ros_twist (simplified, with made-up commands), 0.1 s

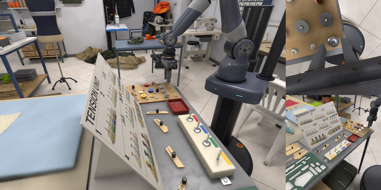R 303 -271 42, 0 1 -100, -61 -79 -1, 34. Base. Camera 1023 185 419, -64 -58 -50, -66 75 -2

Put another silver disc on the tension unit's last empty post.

twist: {linear: {x: 0.002, y: -0.001, z: -0.040}, angular: {x: 0.00, y: 0.00, z: 0.00}}
gripper: {position: 0.034}
cmd_vel: {linear: {x: 0.000, y: 0.000}, angular: {z: 0.00}}
